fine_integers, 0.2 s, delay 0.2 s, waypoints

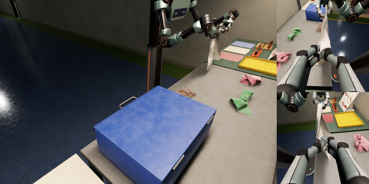R 473 -95 1159, -3 85 -52, 100 0 -6, 0, tips 0 0 143, 12 3 147, -12 3 147. L 472 130 1160, -2 -86 -50, -100 0 5, 0, tips 0 -2 142, 12 -4 147, -12 2 145. Base. Camera 896 -1427 1458, -56 63 -54, 75 66 0
47277,-9500,115934,-16172,-15592,-8465,0,0,-30,14329,1151,285,14714,-1152,293,14715,47197,13010,116015,16002,-15474,8633,0,0,-158,14236,1152,-385,14662,-1151,221,14474,0,0,0

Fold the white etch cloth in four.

39547,-6146,115315,-16260,-14611,-7521,0,0,2601,12449,1152,-2129,13203,-1151,-2274,13122,39504,16311,115380,16163,-14602,7538,0,0,-2554,12508,1152,2126,13205,-1152,2193,13193,-22,6,-2
